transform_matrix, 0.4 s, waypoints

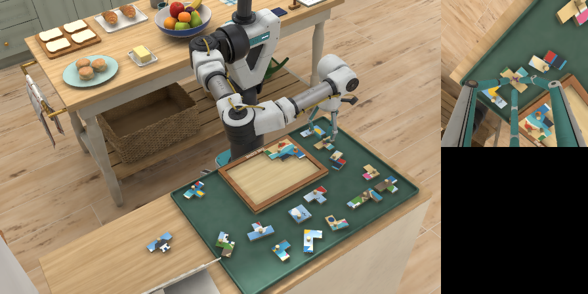R 439 50 45, 0 0 -100, 28 -96 0, 25, tips 0 -19 199, 16 10 199, -16 10 199. Base. Camera 1322 -860 1193, -64 35 -69, 53 84 -7
matrix: 0.960 0.281 0.001 0.439 0.281 -0.960 0.001 0.050 0.002 -0.001 -1.000 0.045; gripper: 0.025; thumb: 0.000 -0.019 0.199; index: 0.016 0.010 0.199; middle: -0.016 0.010 0.199
base: 0.000 0.000 0.000

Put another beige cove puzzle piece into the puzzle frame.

matrix: 0.957 0.290 0.000 0.438 0.290 -0.957 0.002 0.050 0.001 -0.002 -1.000 0.026; gripper: 0.014; thumb: 0.000 -0.013 0.199; index: 0.011 0.007 0.199; middle: -0.011 0.007 0.200
